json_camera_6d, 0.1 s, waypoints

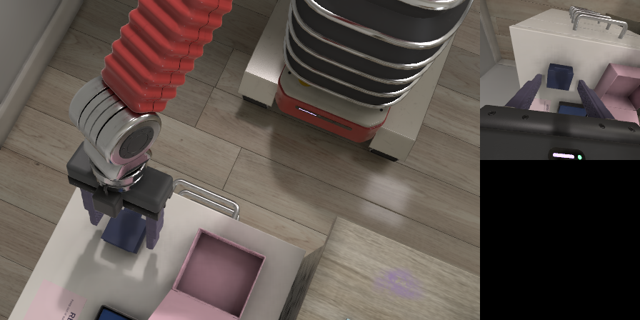R -174 101 838, -14 53 83, 92 38 -9, 82. Camera 883, 0 -24 -97
{"arm": {"position": [-0.174, 0.101, 0.838], "rotation": [0.364, -0.757, 0.543, 0.921, 0.378, -0.091], "gripper": 0.082}}

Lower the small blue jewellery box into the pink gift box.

{"arm": {"position": [-0.176, 0.110, 0.857], "rotation": [0.364, -0.756, 0.545, 0.921, 0.380, -0.088], "gripper": 0.078}}
